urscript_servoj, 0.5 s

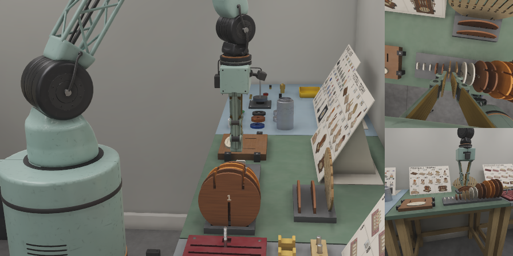R joints 51 31 136 2 13 38, 360 -408 131, 1 0 -100, -100 2 -1, 16. Torso joints 230. Base. Camera -1321 -517 700, 95 13 -29, 13 -99 -3
servoj([0.8959, 0.5373, 2.3685, 0.0349, 0.2349, 0.6611])
rq_move(232)
set_torso([0.230])
set_base([0.000, 0.000, 0.0000])

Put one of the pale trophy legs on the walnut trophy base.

servoj([0.8937, 0.5761, 2.3769, 0.0008, 0.1888, 0.6945])
set_base([0.000, 0.000, -0.0002])
